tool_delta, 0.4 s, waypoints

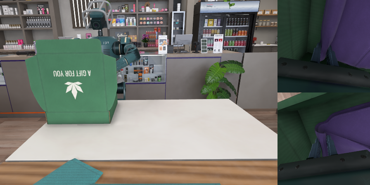R -431 433 988, 0 97 -22, 1 22 97, 18. L -234 431 986, 1 97 -22, 2 22 97, 16. Base. Camera 472, -1 30 95, 100 2 0

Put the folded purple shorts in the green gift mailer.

R499491497507500500532 L501491497507500500534 B500500500
